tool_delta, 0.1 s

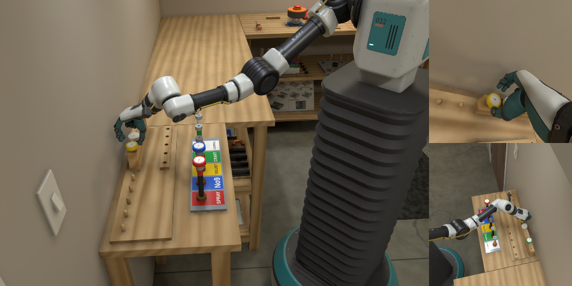R -290 654 968, -16 99 -1, -96 -15 24, 46, tips 15 16 125, 24 78 125, 6 78 126, -10 40 66, -21 39 59. Base. Camera 784, -1 57 82, 100 3 0

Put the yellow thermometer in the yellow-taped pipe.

R500498508500500500501t500500500i500500500r500501499l501500500 B500500500
